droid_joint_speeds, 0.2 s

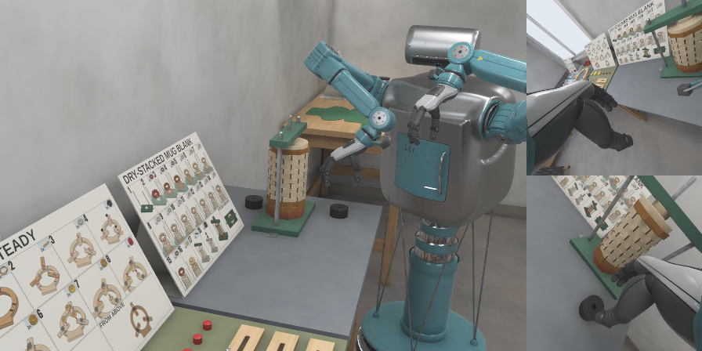R joints 131 7 -117 120 -95 89 -31, 439 -70 107, 0 0 -100, 75 -66 0, 67, tips 15 6 124, 21 87 126, 4 88 126. L joints 139 53 -85 132 93 -93 79, 417 180 303, 0 0 -100, -100 0 0, 63, tips 15 -8 124, 21 -86 126, 5 -86 126. Torso joints 213. Base. Camera 1641 1019 652, -60 -73 -31, -78 63 4

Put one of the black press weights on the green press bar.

[-0.52, 0.00, -0.07, 0.05, -0.49, 0.16, 0.22, 0.31, 0.000, 0.000, 0.000, 0.000, 0.000, 0.000, 0.000, 0.000, 0.000, 0.03, 0.00, 0.02, -0.01, 0.03, -0.02, -0.01, 0.34, 0.000, 0.000, 0.000, 0.000, 0.000, 0.000, 0.000, 0.000, 0.000, -0.008, 0.000, 0.000, 0.00]
